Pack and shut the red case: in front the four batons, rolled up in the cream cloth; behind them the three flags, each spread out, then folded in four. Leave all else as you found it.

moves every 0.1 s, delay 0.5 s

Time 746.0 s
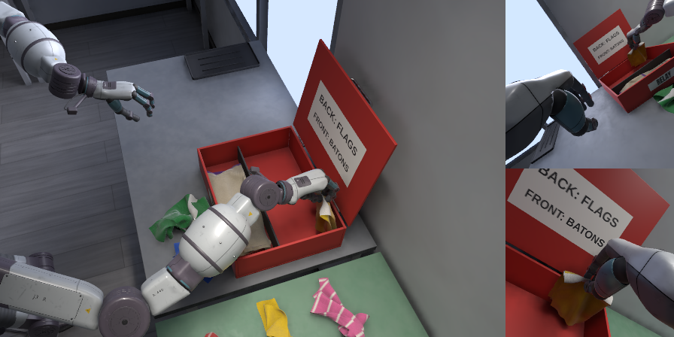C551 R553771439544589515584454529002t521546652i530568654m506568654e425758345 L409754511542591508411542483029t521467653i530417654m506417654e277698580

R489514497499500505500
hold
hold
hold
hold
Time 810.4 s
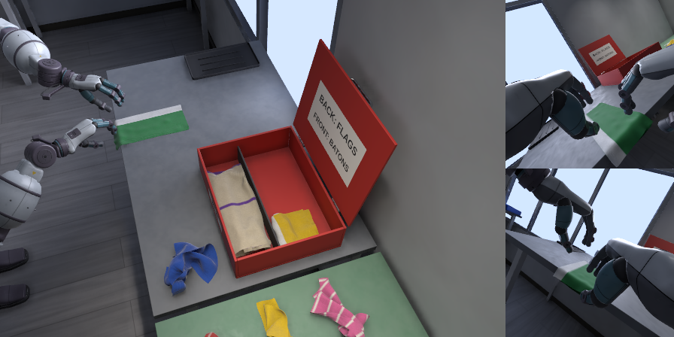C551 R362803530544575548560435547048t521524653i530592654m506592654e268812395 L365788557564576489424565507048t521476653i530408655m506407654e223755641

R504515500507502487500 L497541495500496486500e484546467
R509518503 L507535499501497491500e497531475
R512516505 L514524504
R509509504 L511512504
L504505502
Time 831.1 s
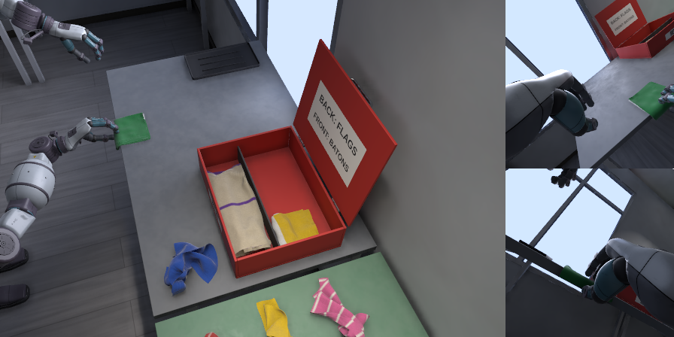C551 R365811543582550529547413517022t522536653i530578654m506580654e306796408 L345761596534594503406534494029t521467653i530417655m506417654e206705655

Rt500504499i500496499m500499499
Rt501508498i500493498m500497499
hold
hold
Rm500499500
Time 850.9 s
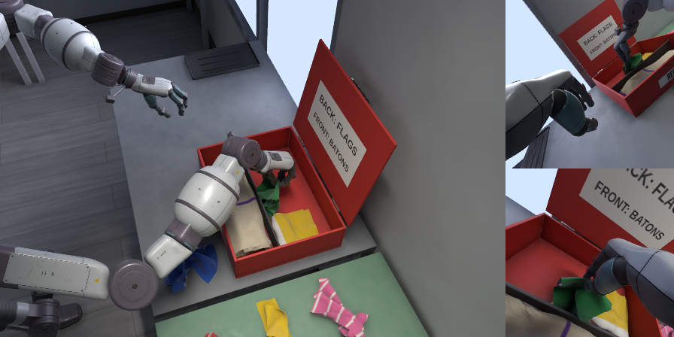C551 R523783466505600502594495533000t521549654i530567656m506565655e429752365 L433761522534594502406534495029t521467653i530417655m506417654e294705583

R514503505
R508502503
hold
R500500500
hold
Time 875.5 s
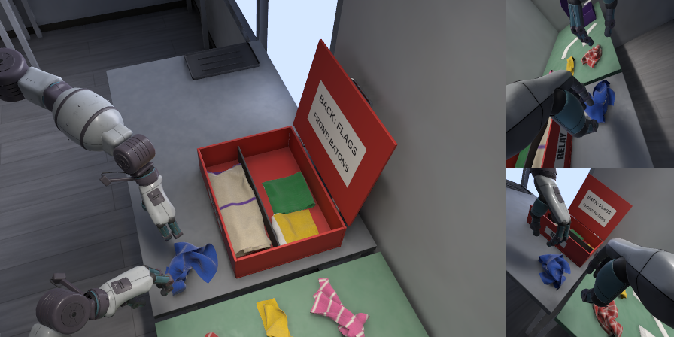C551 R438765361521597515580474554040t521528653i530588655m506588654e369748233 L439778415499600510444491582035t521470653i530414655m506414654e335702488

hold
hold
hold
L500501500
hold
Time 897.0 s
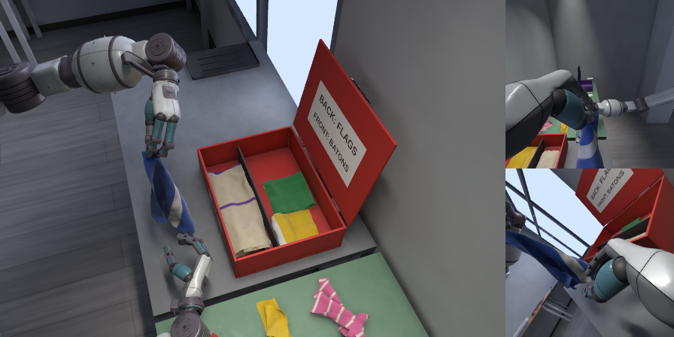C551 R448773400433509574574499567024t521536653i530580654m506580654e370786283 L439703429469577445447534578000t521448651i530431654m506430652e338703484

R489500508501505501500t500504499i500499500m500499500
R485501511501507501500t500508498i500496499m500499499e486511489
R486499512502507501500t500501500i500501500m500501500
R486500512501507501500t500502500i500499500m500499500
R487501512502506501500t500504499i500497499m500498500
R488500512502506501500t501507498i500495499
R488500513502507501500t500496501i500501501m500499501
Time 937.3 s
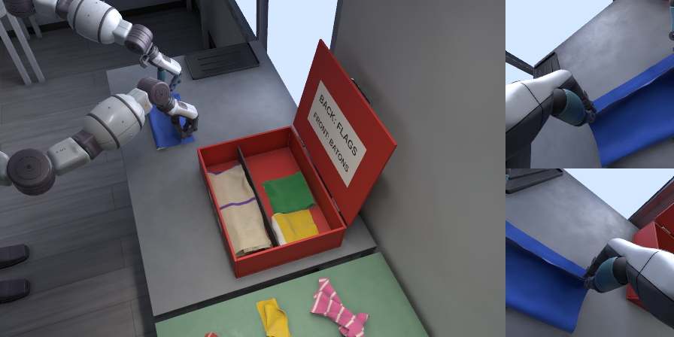C551 R435801534480598494592521532000t522553654i531567656m506562655e344745444 L415800594480598493408479468000t521453655i530438655m506438654e292710613

hold
hold
hold
hold
R501501500499500501500 L501502500499500501500
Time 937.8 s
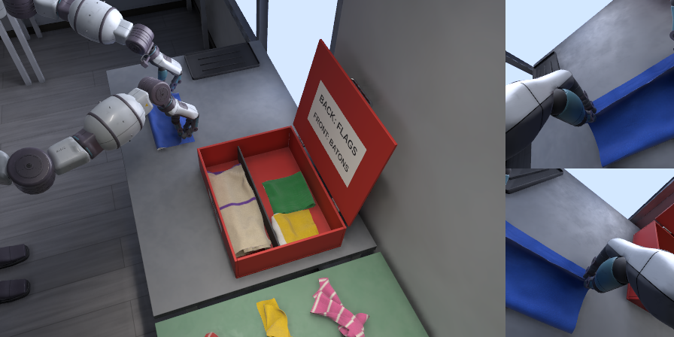C551 R435800534481598494593520532000t522553654i531567656m506562655e344745444 L415799594480598494407479468000t521453655i530438655m506438654e292710613

R505505501498500503500 L504505502499500503500
R508509502498500506500 L508509504498500505500
R510511503498500507500 L510511505498500507500
R509510503498500507500 L509511504498500507500
R507508502498500506500 L506509503498500506500
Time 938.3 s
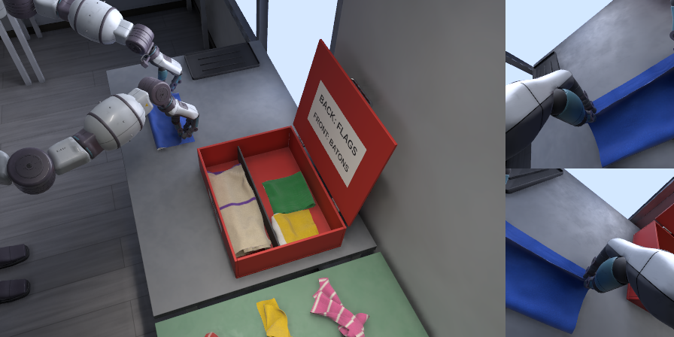C551 R435800534481598494593520532000t522553654i531567656m506562655e344745444 L414799594481598494407479468000t521453655i530438655m506438654e292710613

R505506500498500504500 L504505503498500505500
R503502500498500502500
hold
R500500500
hold
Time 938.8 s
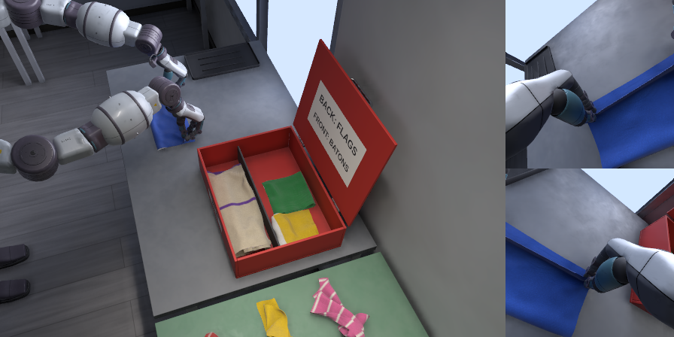C551 R439805535470595491590531531000t522553654i531567656m506562655e345741458 L418803596471595490410469469000t520453655i530438655m506438654e299717602

L500500500
hold
Rt501515494m500494497 Lt502480493
Rt501507497i499493497m500500498 Lt502487495i500504498m500499499
Rt500495499i499502498m500509499 Lt501499498i500492501m499491500
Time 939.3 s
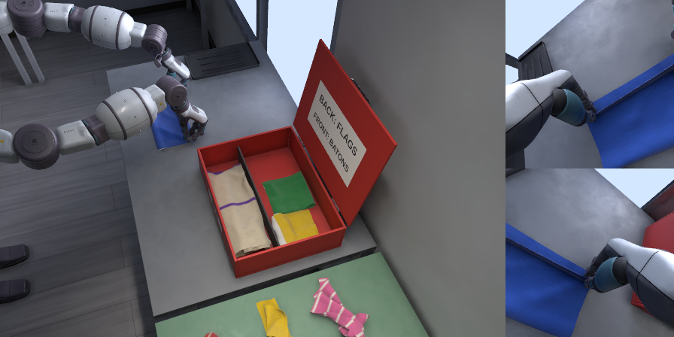C551 R439805535468594489589534531000t522553654i531568656m506562655e344739462 L418804596468594488411466470000t520453655i530438655m506438654e301719599

Rt500489500i499507499m500513500 Lt501505499i500488501m499487501
Rt500488500i500507499m500512500 Lt501506499i500486500m500488501
Ri500506500m500506500 Lt501506500i500487500m500494501
Rt500497500i500502500 Li500495499m500499500
Li500500499
Rt500501500
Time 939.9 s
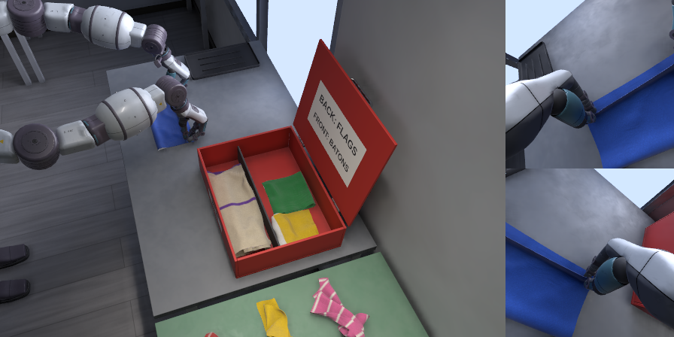C551 R439805535468594489589534531001t521548653i530570654m506569654e344739462 L418804596468594489411466469001t521454653i530433656m506430654e301718599

Li500501500
R501500500501500499500 L501500500
R504500501501500497500 L504500501501500497500t500499500
R506500502502500494500 L507500503503500494500
R508500504503500491500 L508500504504500491500
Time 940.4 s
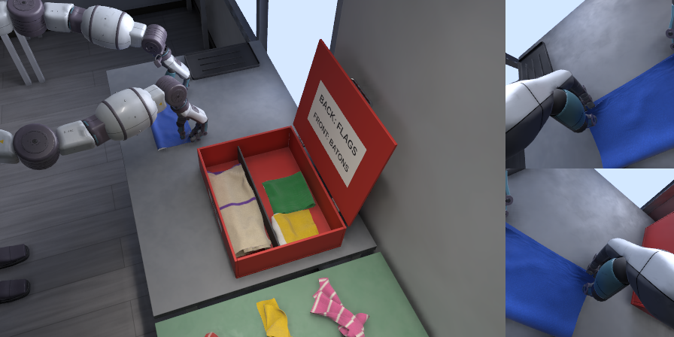C551 R439805535468594489589534531014t521541653i530575654m506575654e344739462 L418804596468594489411466470014t522459653i530425654m506425655e301718599

R509500503504500489500 L509500504504500489500
R510500503504500489500 L510501503503500489500e493492512
R510500503504500490500 L511501504503500489500e495494509
R511500503504500490500 L511499504503500490500
R510497503504500491500 L509497503503500491500
R507490503503500493500 L507490502503500493500
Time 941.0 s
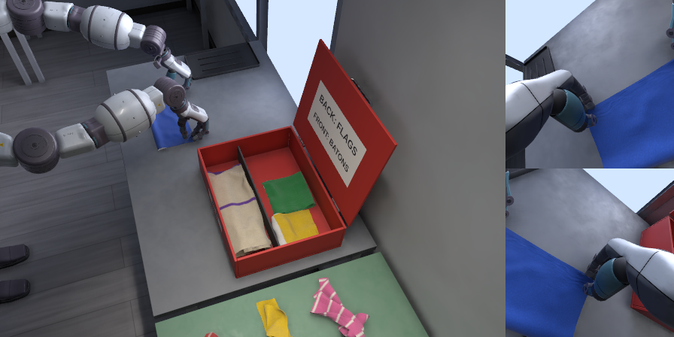C551 R442806536477597492592525532014t521541653i530575654m506575654e344742456 L421804597476597492408475468013t522458653i530425655m506425655e299717603

R503481501502500494500 L503482501502500493500
R495472498503500493500e503497474 L496471499502500492500
R490470497503500492500 L491470498502500492500
R492480496 L492479498
R496493499
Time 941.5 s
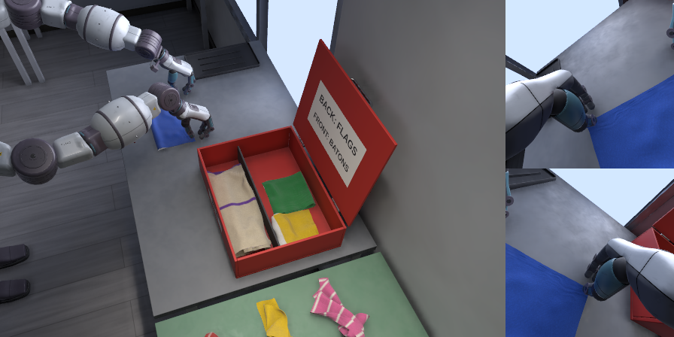C551 R448805538493600498594507533014t521541653i530575654m506575654e344745451 L427804599493600498406493468013t522458653i530425655m506425655e296715606

hold
L502503500
L500500500500500500500
L499498499
hold
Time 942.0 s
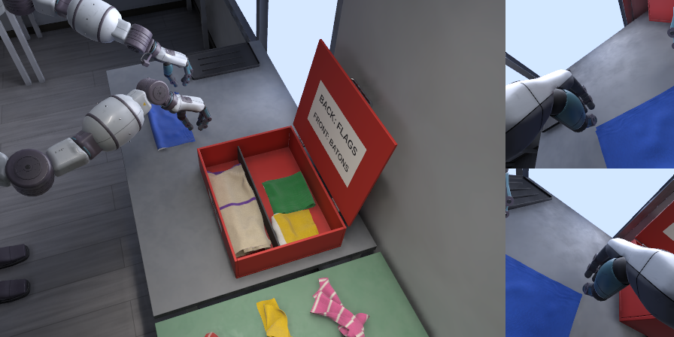C551 R446793537504600501594496533014t521541653i530575654m506575654e344745441 L425792599504600501405504468013t522458653i530425655m506425655e291706614

R499499500
R500499500
hold
hold
hold
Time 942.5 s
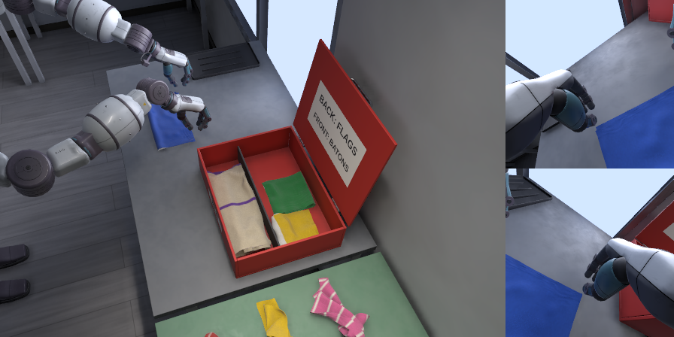C551 R447794537503600501594497533014t521541653i530575654m506575654e344745441 L426793599503600501405504468013t522458653i530425655m506425655e291706614

R489502498502498503500t500499500 L491501494497501502500t500501500m500499500
R478503497504496507500i500501500m500501500 L481504488494503504500t500502500i500499500e489497513
R471504496505495509500 L475505485492505504500e487497517
R471502498506495510500t500498500m500501500 L475504485491505504500i500498500m500499500
R471503497505496510500t500499500i500501500m500501500 L475504485491505505500t500501500i500499500
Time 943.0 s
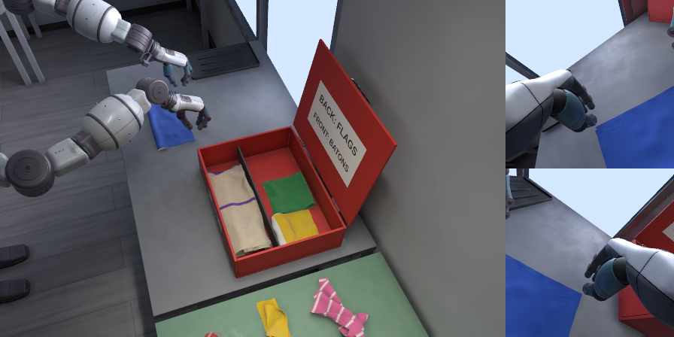C551 R447793537503600501594497533014t521541653i530575654m506575654e344744441 L426793599503600501405503468013t522458653i530425655m506425655e291707614

R472505497505496510500t500498500i500502500m500501500 L475507485491505506500t500501500i500499500m500498500
R477508497505495510500m500501500 L479510488492505505500t500501500i500499500
R481513496505495510500m500502500 L483512491492504505500t500502500
R484514497505496511500e496507493 L485513493492504506500i500499500m500499500
R485514497505497510500m500501500 L486513494492504506500t500501500
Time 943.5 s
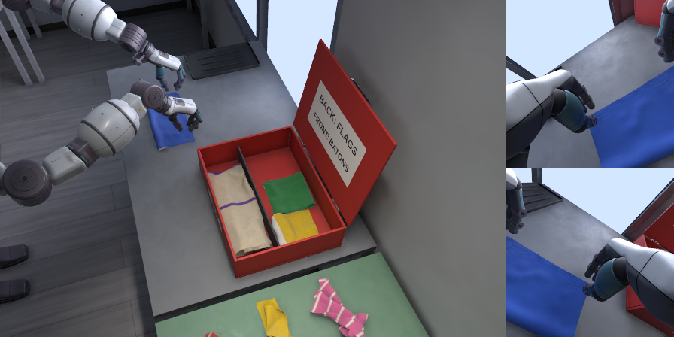C551 R435795536491599508592505539016t521540653i530576654m506576654e342749432 L416794592498599490404495473016t522460653i530424655m506424655e285706622

R491511497503498507500 L491511496
R496508498 L496507498e500503500
R499505500 L498506499e501499499
R498506500 L498506500
R498507500 L498507500
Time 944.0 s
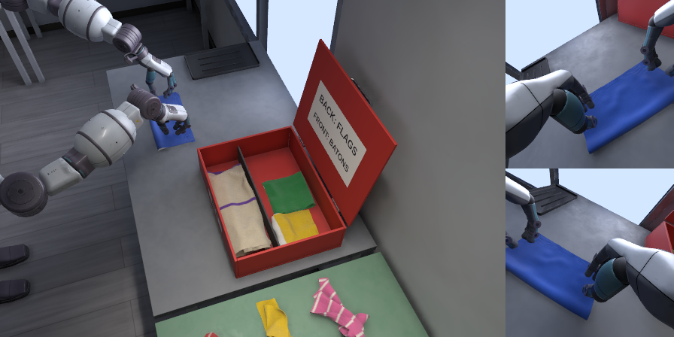C551 R423800535474595515587517546020t521538653i530578654m506578654e340753427 L406800586487597478403483482020t521462653i530422655m506422655e281712626

R499506500 L499506500
R500504500
L500501500
hold
hold
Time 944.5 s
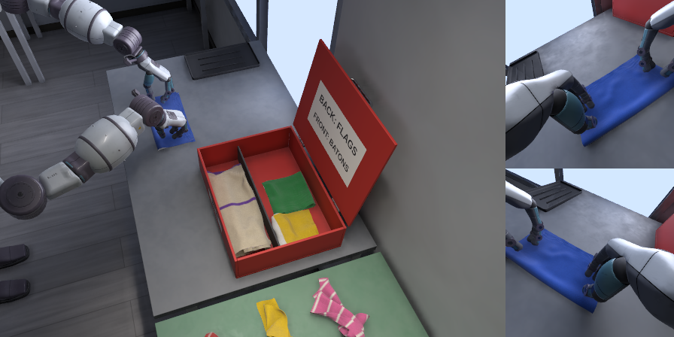C551 R421804535470594516586519548019t521538653i530578654m506578654e339755427 L404804585485596475403481484020t521462653i530422655m506422655e281713626

hold
hold
R501501500
Lm501499500
hold
R500501500
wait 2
R500501500 L500501500m499500501
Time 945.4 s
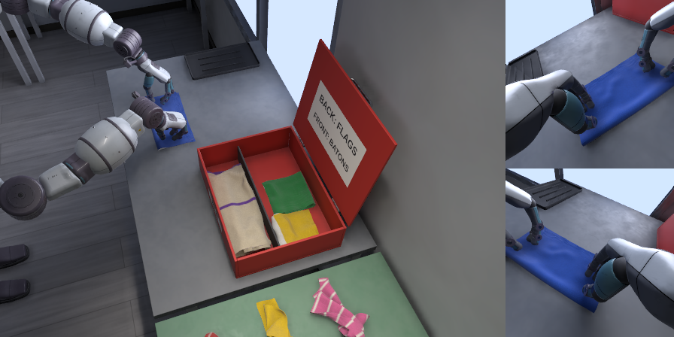C551 R421805535470594516586519548019t521538653i530578654m506578654e339756427 L404805585485596475403481484020t521462653i530422655m506422654e281714626

R500502500 L500502500
hold
R500502500m500501501
Lm500498501
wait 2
R496502499m500502501 L503502501499501500500
R492502498500499500500 L506502502499502500500
R487502496 L508502502500503500500m500497501
R485502495500499500500 L509502502500504501500
R481502496500498501500 L510502501500504501500
R479502496500498501500m500502501 L511502501500504500500
R476502497500498501500 L512502500500505500500m500496501
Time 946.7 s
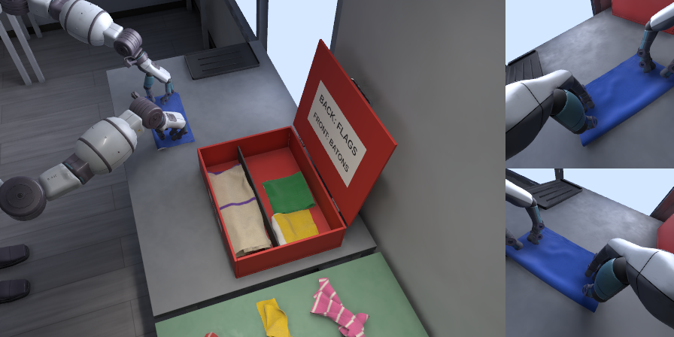C551 R420805535470594516586519548019t521538653i530578654m506578654e339756426 L404805586485596475403481486019t521462653i530422655m506423654e281715625

R474502497500498501500 L513502499500505500500
R472502499500497501500e494503483 L513502497500506500500
R471502500m500502501 L513502496500506500500
R470502502500497501500 L513502493499506500500
R469502503500497501500 L512502492500506500500
